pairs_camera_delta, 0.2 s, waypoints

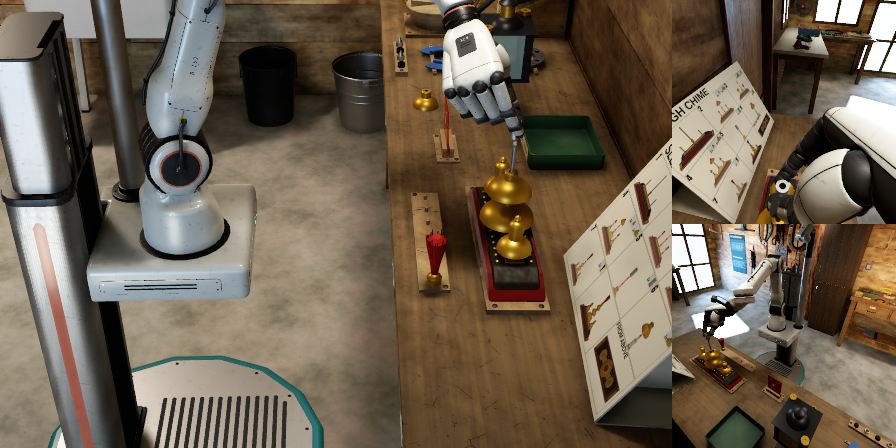R 314 -174 1621, 50 77 40, -19 54 -82, 1, tips 21 51 176, 22 82 178, 9 64 89, -15 60 80, -31 59 72. Base. Camera 1040, -1 -82 -57

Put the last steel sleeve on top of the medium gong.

position x=+2 y=+2 z=+1 rotation rx=-0.2 ry=+0.0 rz=+0.0 grip=-1 thumb thumb_x=+1 thumb_y=+14 thumb_z=-4 index index_x=+2 index_y=-14 index_z=-5 middle middle_x=+0 middle_y=+0 middle_z=+0 ring ring_x=+0 ring_y=+0 ring_z=+0 little little_x=+1 little_y=-1 little_z=+0 | base forward=+0 left=+0 turn_left=+0.0
